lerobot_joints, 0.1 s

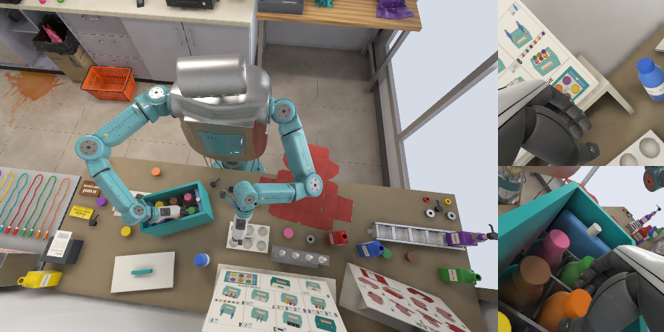R joints 96 46 -112 91 129 -56 -82, 446 -180 153, 1 0 -100, -31 95 0, 43, tips 15 18 124, 21 75 125, 4 76 125. L joints 64 29 -53 117 35 -103 60, 500 119 262, 0 0 -100, -100 1 0, 18, tips 15 -31 124, 21 -63 125, 4 -63 125. Torso joints 327. Base. Camera 597 178 1205, -38 -5 -93, -11 99 -1
{"right_j1.pos": 95.8, "right_j2.pos": 45.7, "right_j3.pos": -111.7, "right_j4.pos": 90.8, "right_j5.pos": 129.0, "right_j6.pos": -55.9, "right_j7.pos": -82.2, "right_grip.pos": 44, "right_thumb_x.pos": 14.6, "right_thumb_y.pos": 17.8, "right_thumb_z.pos": 124.3, "right_index_x.pos": 21.1, "right_index_y.pos": 75.3, "right_index_z.pos": 125.5, "right_middle_x.pos": 3.8, "right_middle_y.pos": 75.5, "right_middle_z.pos": 125.1, "left_j1.pos": 63.9, "left_j2.pos": 29.3, "left_j3.pos": -53.3, "left_j4.pos": 117.2, "left_j5.pos": 35.1, "left_j6.pos": -103.1, "left_j7.pos": 60.0, "left_grip.pos": 19, "left_thumb_x.pos": 14.9, "left_thumb_y.pos": -30.5, "left_thumb_z.pos": 124.3, "left_index_x.pos": 20.9, "left_index_y.pos": -63.3, "left_index_z.pos": 125.0, "left_middle_x.pos": 4.1, "left_middle_y.pos": -63.3, "left_middle_z.pos": 125.1, "t1.pos": 326.9, "forward.pos": 0.0, "left.pos": 0.0, "turn_left.pos": 0.0}

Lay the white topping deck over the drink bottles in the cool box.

{"right_j1.pos": 96.5, "right_j2.pos": 46.0, "right_j3.pos": -111.5, "right_j4.pos": 91.3, "right_j5.pos": 129.0, "right_j6.pos": -56.3, "right_j7.pos": -81.7, "right_grip.pos": 45, "right_thumb_x.pos": 14.8, "right_thumb_y.pos": 17.0, "right_thumb_z.pos": 124.3, "right_index_x.pos": 21.1, "right_index_y.pos": 75.4, "right_index_z.pos": 125.4, "right_middle_x.pos": 3.8, "right_middle_y.pos": 75.6, "right_middle_z.pos": 125.0, "left_j1.pos": 63.1, "left_j2.pos": 29.8, "left_j3.pos": -53.5, "left_j4.pos": 117.4, "left_j5.pos": 34.6, "left_j6.pos": -102.4, "left_j7.pos": 60.0, "left_grip.pos": 19, "left_thumb_x.pos": 15.0, "left_thumb_y.pos": -30.3, "left_thumb_z.pos": 124.3, "left_index_x.pos": 20.9, "left_index_y.pos": -63.5, "left_index_z.pos": 125.1, "left_middle_x.pos": 4.1, "left_middle_y.pos": -63.5, "left_middle_z.pos": 125.1, "t1.pos": 326.9, "forward.pos": -0.2, "left.pos": 0.2, "turn_left.pos": 0.0}
